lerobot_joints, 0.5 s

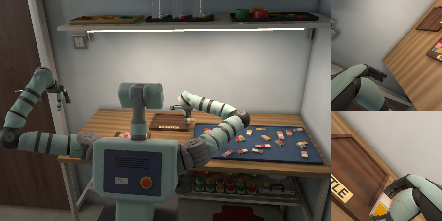R joints 104 68 -61 115 -150 104 -140, 603 -155 905, 7 -1 -100, 100 -4 7, 45, tips 13 10 105, 18 67 106, 3 68 105. L joints 114 139 -45 117 159 -114 56, 334 420 1092, 0 0 -100, -100 0 0, 81, tips 13 10 103, 18 -89 104, 3 -90 105. Torso joints 84. Base. Camera -880 -293 1643, 90 16 -41, 16 -99 -3
{"right_j1.pos": 104.0, "right_j2.pos": 68.0, "right_j3.pos": -61.2, "right_j4.pos": 114.6, "right_j5.pos": -150.1, "right_j6.pos": 104.1, "right_j7.pos": -140.5, "right_grip.pos": 56, "right_thumb_x.pos": 12.9, "right_thumb_y.pos": 10.0, "right_thumb_z.pos": 104.5, "right_index_x.pos": 17.8, "right_index_y.pos": 67.3, "right_index_z.pos": 105.5, "right_middle_x.pos": 3.5, "right_middle_y.pos": 67.6, "right_middle_z.pos": 105.2, "left_j1.pos": 113.7, "left_j2.pos": 139.0, "left_j3.pos": -44.7, "left_j4.pos": 116.8, "left_j5.pos": 159.0, "left_j6.pos": -114.3, "left_j7.pos": 56.3, "left_grip.pos": 100, "left_thumb_x.pos": 12.7, "left_thumb_y.pos": 10.3, "left_thumb_z.pos": 103.3, "left_index_x.pos": 17.8, "left_index_y.pos": -89.0, "left_index_z.pos": 104.3, "left_middle_x.pos": 3.5, "left_middle_y.pos": -89.5, "left_middle_z.pos": 105.2, "t1.pos": 83.8, "forward.pos": 0.0, "left.pos": 0.0, "turn_left.pos": 0.0}

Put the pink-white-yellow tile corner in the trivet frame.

{"right_j1.pos": 117.5, "right_j2.pos": 42.9, "right_j3.pos": -75.8, "right_j4.pos": 84.4, "right_j5.pos": -145.6, "right_j6.pos": 92.2, "right_j7.pos": -136.2, "right_grip.pos": 37, "right_thumb_x.pos": 13.1, "right_thumb_y.pos": 20.1, "right_thumb_z.pos": 103.5, "right_index_x.pos": 17.6, "right_index_y.pos": 60.8, "right_index_z.pos": 105.1, "right_middle_x.pos": 3.5, "right_middle_y.pos": 63.3, "right_middle_z.pos": 104.4, "left_j1.pos": 113.7, "left_j2.pos": 139.0, "left_j3.pos": -44.2, "left_j4.pos": 116.5, "left_j5.pos": 159.5, "left_j6.pos": -114.7, "left_j7.pos": 56.4, "left_grip.pos": 100, "left_thumb_x.pos": 12.7, "left_thumb_y.pos": 10.3, "left_thumb_z.pos": 103.3, "left_index_x.pos": 17.8, "left_index_y.pos": -89.0, "left_index_z.pos": 104.3, "left_middle_x.pos": 3.5, "left_middle_y.pos": -89.5, "left_middle_z.pos": 105.2, "t1.pos": 82.4, "forward.pos": 0.0, "left.pos": -0.1, "turn_left.pos": 0.0}
